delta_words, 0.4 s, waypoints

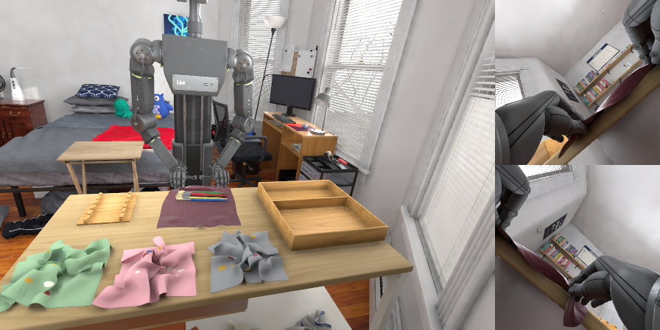R -238 493 935, 23 40 -89, 9 -92 -38, 0, tips 15 39 105, 19 50 107, 3 36 103, -11 38 102, -23 40 92. L -81 495 975, 23 41 -88, -10 91 40, 0, tips 13 -37 105, 19 -44 106, 3 -41 106, -11 -39 102, -24 -40 92. Base. Camera 499, 3 37 93, 100 -8 0

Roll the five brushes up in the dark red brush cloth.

R up 9 near 2 tipaway 1t505541471i496469485m501493496r500500500l500500500 L up 11 near 1 tipaway 1t506457472i496528485m501514492r500500500l500499500 B500500500
